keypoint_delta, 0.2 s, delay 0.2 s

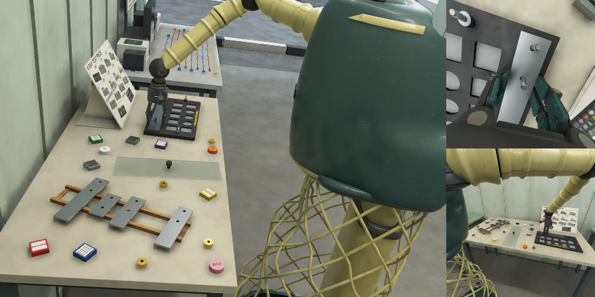R -191 796 1647, 0 100 0, -100 0 1, 50. Base. Camera 835, 6 48 87, 99 -13 0

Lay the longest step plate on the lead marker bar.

R500501499489501501512501500 B500500500
